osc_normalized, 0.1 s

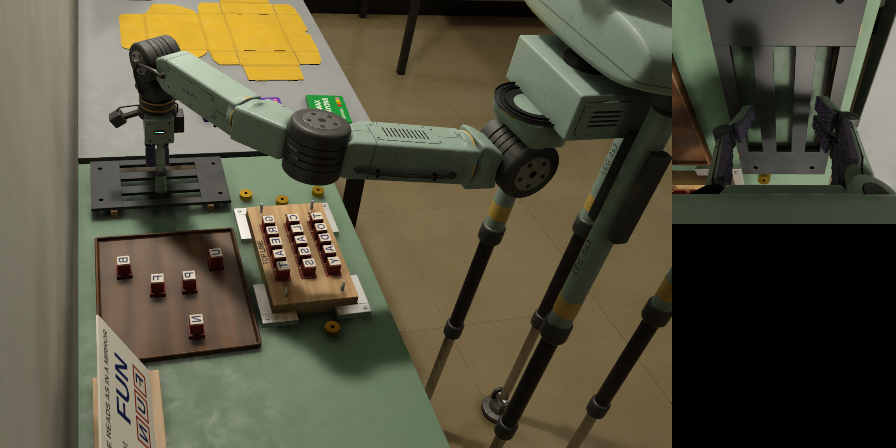R 798 -293 46, 0 0 -100, -1 -100 0, 76. Base. Camera 881 838 879, -30 -71 -63, -95 28 14

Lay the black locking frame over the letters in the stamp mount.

[0.000, -0.001, -0.011, 0.000, 0.000, 0.000, -0.26, 0.000, 0.000, 0.000]
